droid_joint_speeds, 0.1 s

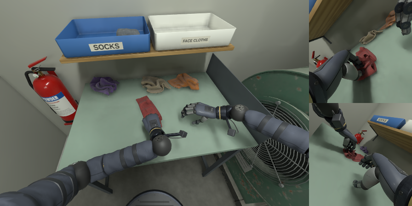R joints 43 62 -68 96 -39 36 92, 497 -178 854, 17 47 -87, 28 82 50, 56, tips 15 11 124, 21 82 125, 4 82 125, -12 83 122, -27 85 109. L joints 27 11 -71 105 -33 -96 79, 490 7 824, 42 11 -90, -87 -24 -43, 3, tips 14 -38 124, 21 -55 125, 4 -57 125, -13 -51 122, -27 -52 110. Torso joints 690. Base. Head 0 49. Camera 128 0 1399, 66 0 -75, 0 -100 0

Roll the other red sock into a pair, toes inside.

[-0.02, 0.01, 0.01, 0.01, 0.01, 0.00, -0.02, 0.42, 0.000, 0.000, 0.000, 0.000, 0.000, 0.000, 0.000, 0.000, 0.000, 0.000, 0.000, 0.000, 0.000, 0.000, 0.000, 0.13, -0.07, 0.21, 0.10, 0.55, -0.24, -0.21, 1.00, 0.016, -0.122, -0.065, -0.001, 0.062, -0.031, 0.000, 0.036, -0.015, 0.000, 0.000, 0.000, 0.000, 0.000, 0.000, 0.000, 0.000, 0.000, 0.00, 0.00, 0.00]
